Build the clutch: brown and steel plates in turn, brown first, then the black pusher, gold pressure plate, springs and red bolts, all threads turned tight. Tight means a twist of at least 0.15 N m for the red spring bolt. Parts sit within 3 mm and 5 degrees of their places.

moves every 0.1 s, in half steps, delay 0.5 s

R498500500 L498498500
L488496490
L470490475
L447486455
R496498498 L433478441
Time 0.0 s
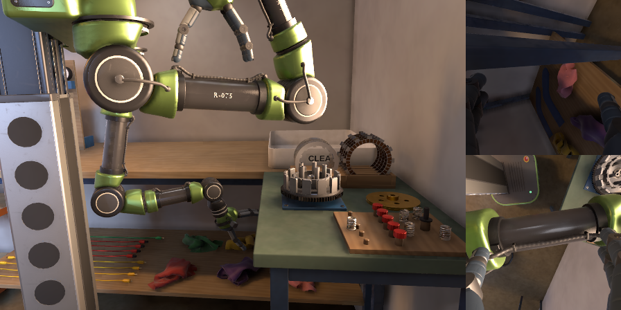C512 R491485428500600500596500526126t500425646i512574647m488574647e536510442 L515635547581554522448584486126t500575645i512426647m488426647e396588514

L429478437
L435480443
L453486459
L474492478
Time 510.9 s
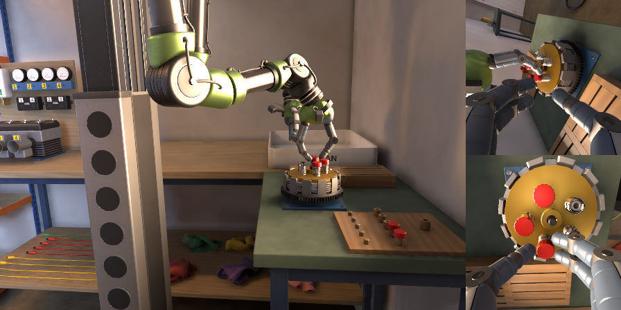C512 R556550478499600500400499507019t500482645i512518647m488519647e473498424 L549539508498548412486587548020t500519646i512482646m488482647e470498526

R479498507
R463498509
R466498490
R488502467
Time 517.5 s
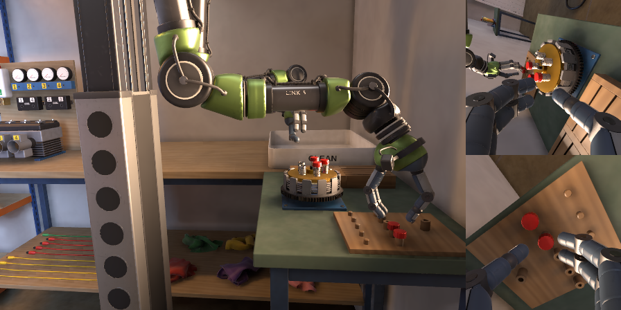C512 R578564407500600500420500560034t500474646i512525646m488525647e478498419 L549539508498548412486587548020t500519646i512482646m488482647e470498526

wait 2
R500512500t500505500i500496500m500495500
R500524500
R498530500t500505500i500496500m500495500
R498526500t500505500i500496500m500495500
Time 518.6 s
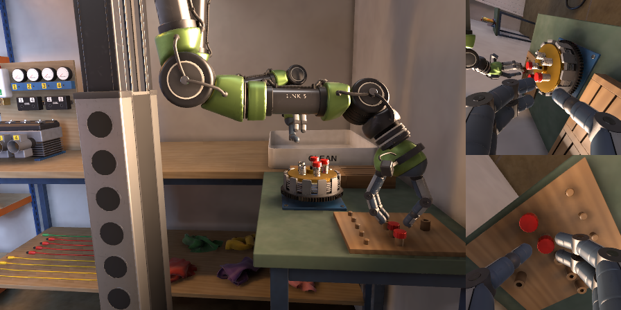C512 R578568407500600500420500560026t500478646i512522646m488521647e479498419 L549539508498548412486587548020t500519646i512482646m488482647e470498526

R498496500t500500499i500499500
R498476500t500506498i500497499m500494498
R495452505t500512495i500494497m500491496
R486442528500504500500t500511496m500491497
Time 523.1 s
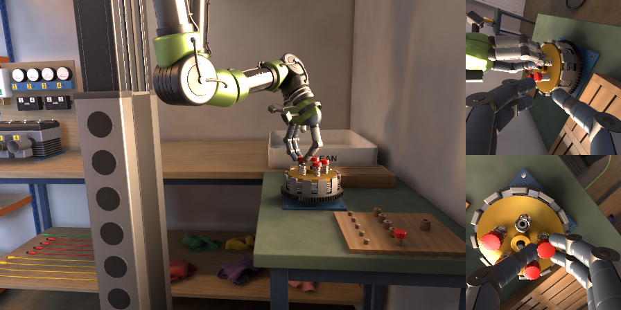C512 R546550477495600503432494573012t500486645i512515646m488515647e476498427 L550539508498548412486587548020t500519646i512482646m488482647e470498526

R464500487497500494500t500504498i500505501m500506501
R487504459t500508497m500506500
R516500454t500508498i500502500
R545498472m500502500
R554498499t500499500
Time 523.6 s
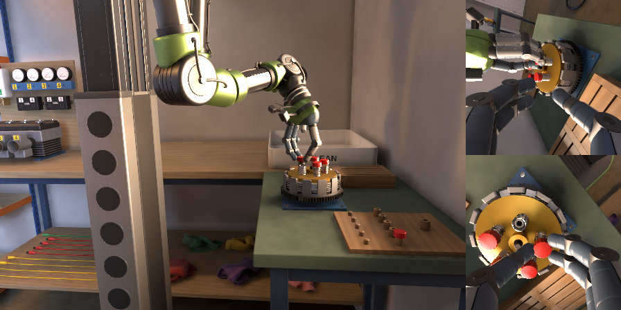C512 R545549478498600501432498573016t500479647i512513645m488512646e475498428 L550539508498548412486587548020t500519646i512482646m488482647e470498526

R540500531t500499500m500493499
R515502551m500487498
R485500554i500497500m500486497
R460502535i500493499m500494498
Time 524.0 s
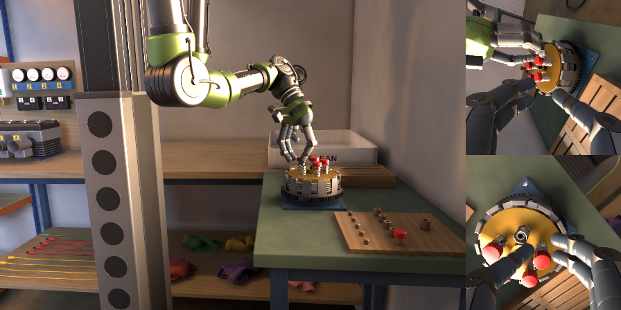C512 R543550474500600500432501573019t500481645i512517646m488518646e472498424 L549539508498548412486587548020t500519646i512482646m488482647e470498526

R449500499i500497500m500499500
R455498466m500502501
R478500442t500508498
R509500442t500511497i500501500m500502500
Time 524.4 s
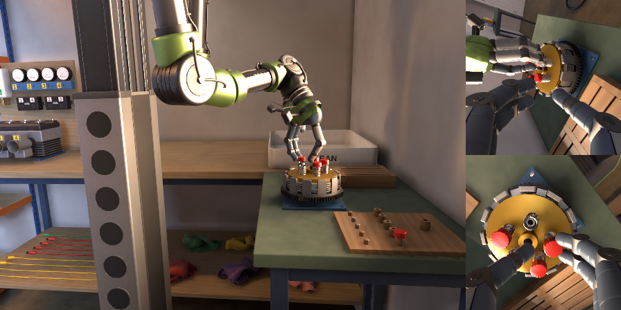C512 R548550475499600499432500573026t500481645i512523647m488525648e476498429 L549538508498548412486587548020t500519646i512482646m488482647e470498526

R540498469t500507498
R555500501t500501500
R543500533t500499501m500493499
R517500552t500498501m500486497
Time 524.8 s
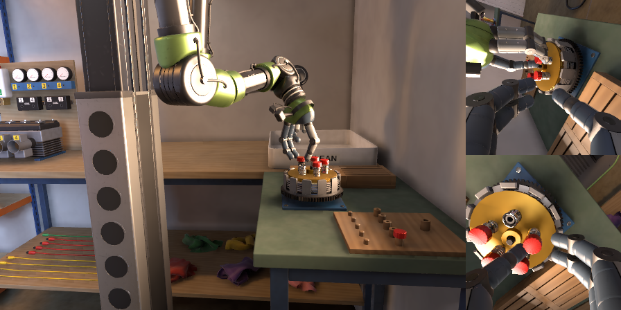C512 R544550479501600500432501573028t500472647i512517646m488517646e474498427 L550539508498548412486587548020t500519646i512482646m488482647e470498526

R485498554i500498500m500485497
R458500536i500493499m500494499
R447500497m500500501
R455500466i500499500m500503501
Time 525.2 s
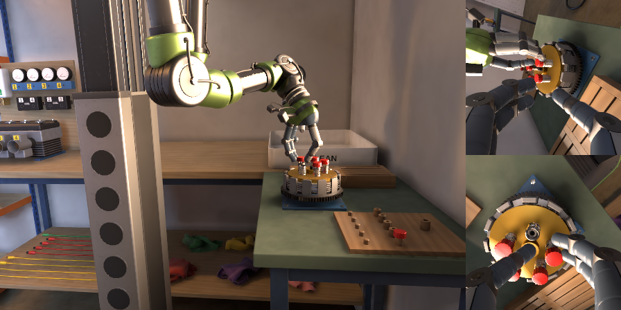C512 R545549473500600500432500573023t500483644i512518646m488528648e474498426 L549538508498548412486587548020t500519646i512482646m488482647e470498526

R478502442t500508498
R509500444t500512497
R542498468
R554500499t500501500
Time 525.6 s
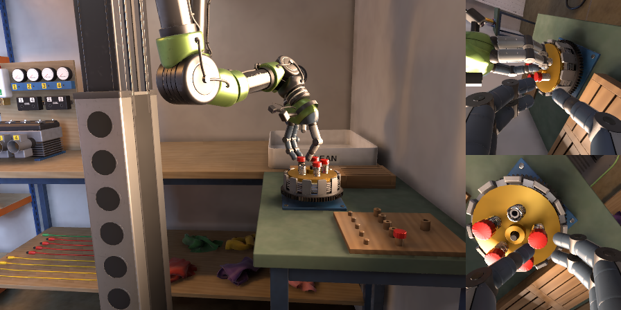C512 R547550481500600500432501573021t500479646i512519647m488516646e476497430 L550539508498548412486587548020t500519646i512482646m488482647e470498526

R543500533t500498501m500493498
R517500552m500486497
R487498554m500485496
R460502535m500494499
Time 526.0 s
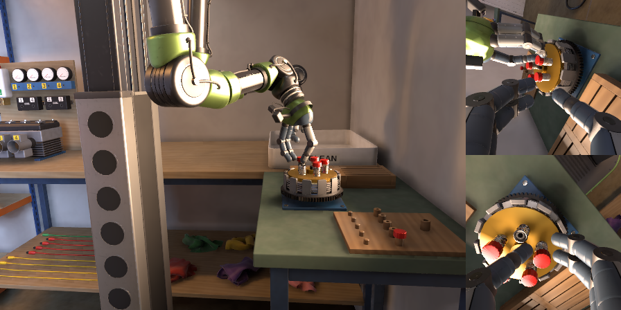C512 R543550475501600500432501573022t500479646i512518647m488518647e472498424 L550539508498548412486587548020t500519646i512482646m488482647e470498525

R447500499m500500501
R455498466m500503501
R478502442t500507498
R509502442t500512497
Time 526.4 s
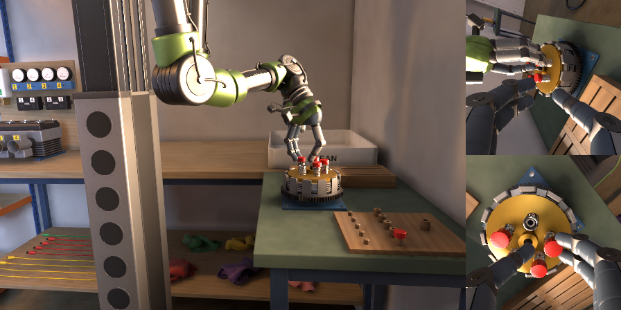C512 R548549477500600500432500573025t500481645i512524648m488522647e476498429 L549538508498548412486587548020t500519646i512482646m488482647e470498526

R540498469t500507498
R554498499t500501500
R543500533m500493499
R517502552m500486497
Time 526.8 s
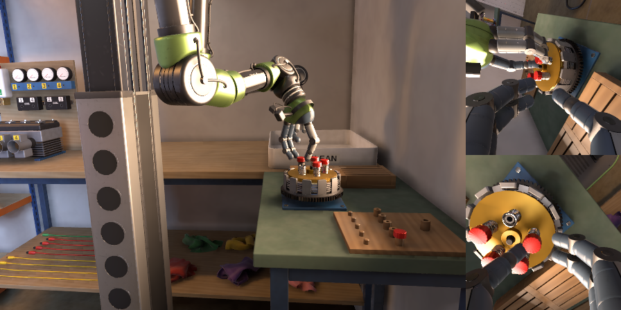C512 R544549479501600500432501573029t500471647i512519647m488517647e474498427 L550539508498548412486587548020t500519646i512482646m488482647e470498526

R485500554m500485497
R458500534t500499500i500493498m500494498
R447498497i500497499m500501500
R455498466i500499500
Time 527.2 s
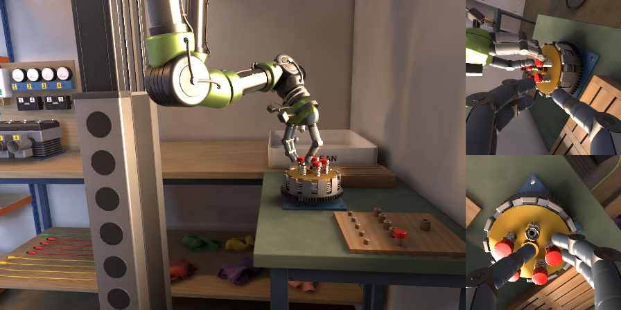C512 R547549473500600500432500573025t500482645i512518647m488530649e474498426 L549538508498548412486587548020t500519646i512482646m488482647e470498526

R478502442t500508498
R507500447t500512497
R524498481t500506499
R522500517t500501500
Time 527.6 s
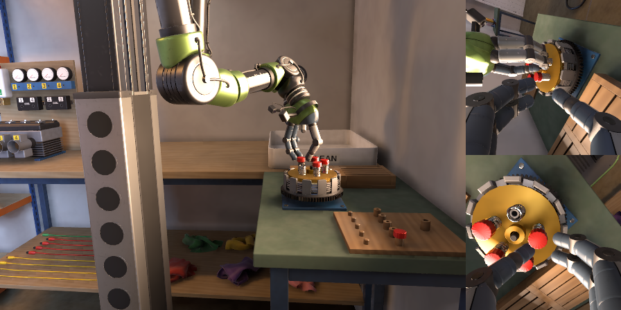C512 R547550481500600500432501573021t500479646i512519647m488516646e476497430 L550539508498548412486587548020t500519646i512482646m488482647e470498526

R514500528t500499501
R507500519m500495499
Rt500499500
Rm500499500
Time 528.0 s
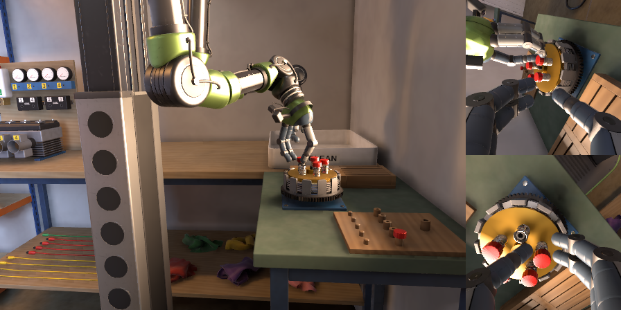C512 R543550474501600500432500573021t500480645i512518647m488518646e472498424 L549538508498548412486587548020t500519646i512482646m488482647e470498525

hold
hold
hold
R490500519
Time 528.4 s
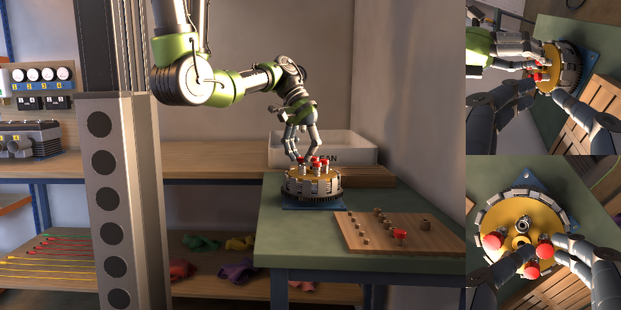C512 R546550477500600500432500573020t500481646i512518647m488519646e474498427 L550539508498548412486587548020t500519646i512482646m488482647e470498526

R480500533
R470498514
R469500482
R488502455t500511498
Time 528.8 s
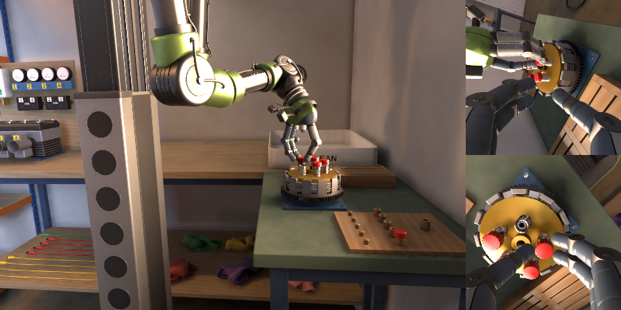C512 R546550477500600500432500573020t500481645i512518647m488518646e474498427 L549539508498548412486587548020t500519646i512482646m488482647e470498526

R516500450t500512498
R543498470t500506499
R554500499t500501500
R540500531t500498500
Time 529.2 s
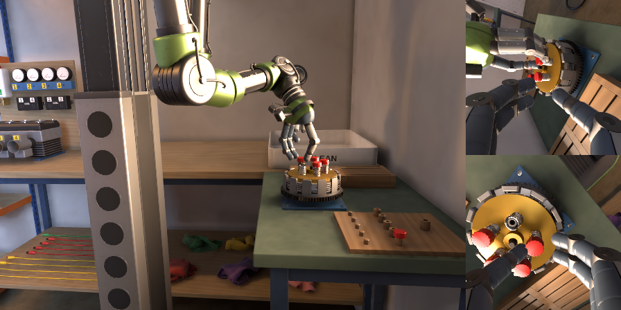C512 R544549480501600500432501573029t500471647i512518647m488518646e475498428 L550539508498548412486587548020t500519646i512482646m488482647e470498526

R515502551m500487497
R485500552m500486497
R460502535i500494498m500494499
R449500499m500500501
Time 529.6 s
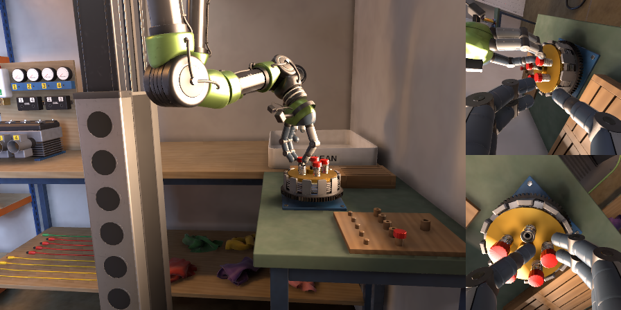C512 R545549473500600500432500573022t500483645i512518647m488525648e472498424 L549538508498548412486587548020t500519646i512482646m488482647e470498526

R455498466i500499500m500502501
R478500442
R509500442t500511498
R540498469m500501500
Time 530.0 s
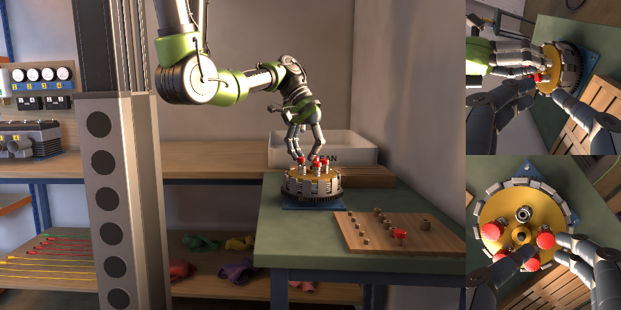C512 R548550479500600500432500573021t500481645i512520647m488518646e477497430 L549539508498548412486587548020t500519646i512482646m488482647e470498526

R555500501t500501500
R543502533m500493498
R517502552m500486497
R487498554t500499500m500485496
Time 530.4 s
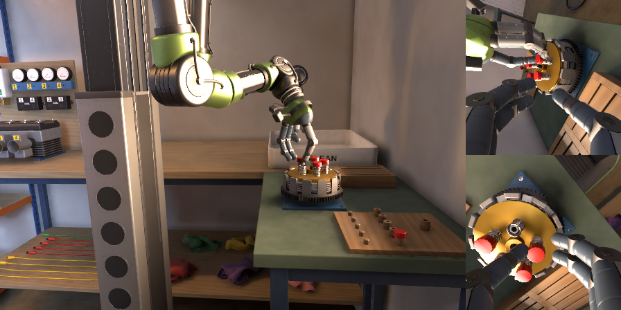C512 R543550476500600500432501573024t500476646i512518647m488517647e472498425 L550539508498548412486587548020t500519646i512482646m488482647e470498525

R460500535i500494498m500494498
R447498497m500500501
R455498466m500503501
R478502442t500507498
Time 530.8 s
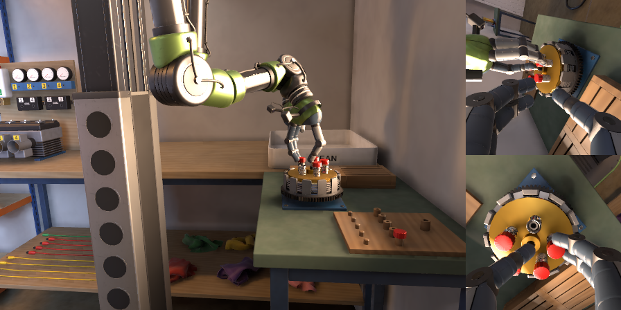C512 R548550474499600499432500573025t500481645i512520647m488528649e475498427 L549538508498548412486587548020t500519646i512482646m488482647e470498526

R509500444t500511497i500501500
R542498468t500506498
R554500499t500501500
R543502533t500499501m500493499
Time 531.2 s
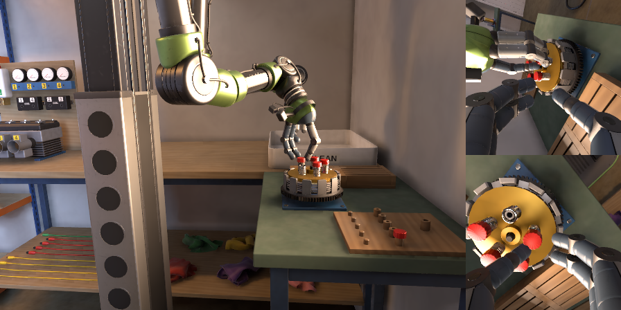C512 R545549481501600500432501573026t500474647i512518646m488516646e476498429 L550539508498548412486587548020t500519646i512482646m488482647e470498526

R517502552m500486497
R485498554i500497500m500485497
R458500534i500493499m500495499
R447500497i500497500m500500501
